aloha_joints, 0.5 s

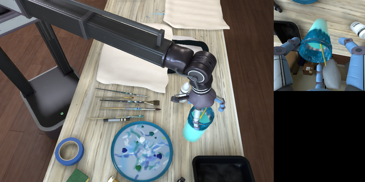R joints -22 263 263 4 -75 -94, 1000 395 189, 21 15 -97, -43 90 4, 116, tips 0 -66 146, 57 33 146, -58 33 147. Torso joints 697. Camera 1132 -1 862, -45 32 -83, 61 79 -2
[-0.379, 0.263, 0.263, 0.062, -1.317, -1.640, 0.82, 0.000, -0.066, 0.146, 0.057, 0.033, 0.146, -0.058, 0.033, 0.147, 0.697]

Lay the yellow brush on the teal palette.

[-0.380, 0.264, 0.264, 0.062, -1.318, -1.640, 0.82, 0.000, -0.067, 0.147, 0.058, 0.034, 0.146, -0.058, 0.033, 0.147, 0.723]
